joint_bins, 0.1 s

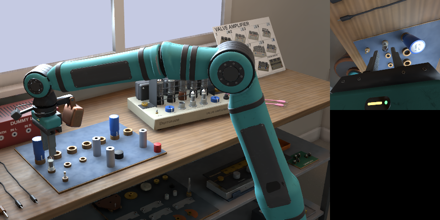R joints -30 16 86 0 77 132, 719 380 92, 0 -1 -100, 98 -20 0, 33. Camera -352 1100 762, 59 -70 -40, -76 -64 1

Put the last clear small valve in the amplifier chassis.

128 128 128 128 128 128 78
